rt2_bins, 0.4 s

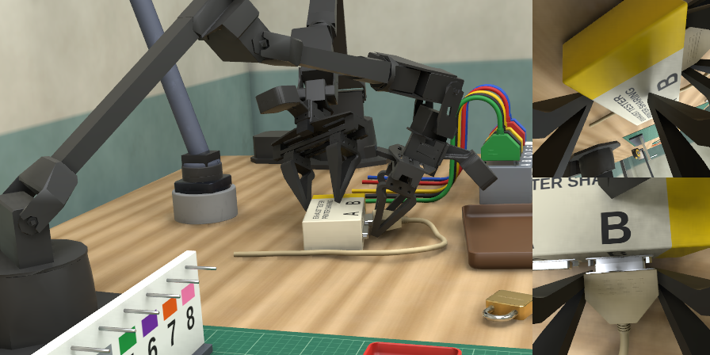R 299 -46 864, -41 -15 -90, -29 96 -3, 54. L 219 -57 900, 19 -56 -81, 92 -19 34, 51. Camera 642 -1091 1160, -43 88 -20, 90 42 -7

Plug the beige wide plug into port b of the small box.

0 129 127 127 128 127 129 0 128 128 128 128 127 128 60
